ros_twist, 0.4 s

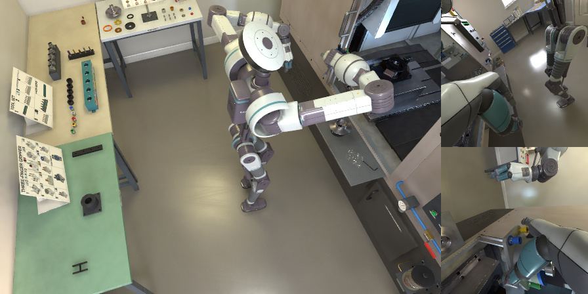R 605 184 371, 75 2 -66, -15 98 -13, 112, tips 23 14 156, 38 178 119, 2 116 153. L 369 420 198, 1 1 -100, -6 100 1, 19, tips 22 -31 153, 23 -85 155, 9 -55 93. Base. Camera -450 -1069 1805, 11 52 -84, 96 -28 -5

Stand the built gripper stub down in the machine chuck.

right_twist: {linear: {x: 0.000, y: 0.000, z: 0.000}, angular: {x: 0.00, y: 0.00, z: 0.00}}
right_gripper: {position: 0.097}
right_thumb: {thumb_x: 0.000, thumb_y: 0.000, thumb_z: 0.000}
right_index: {index_x: 0.000, index_y: 0.000, index_z: 0.000}
right_middle: {middle_x: 0.000, middle_y: 0.000, middle_z: 0.000}
left_twist: {linear: {x: 0.012, y: 0.001, z: 0.002}, angular: {x: 0.00, y: 0.00, z: 0.00}}
left_gripper: {position: 0.019}
left_thumb: {thumb_x: 0.000, thumb_y: 0.000, thumb_z: 0.000}
left_index: {index_x: 0.000, index_y: 0.000, index_z: 0.000}
left_middle: {middle_x: 0.000, middle_y: 0.000, middle_z: 0.000}
cmd_vel: {linear: {x: 0.272, y: 0.002}, angular: {z: -0.006}}
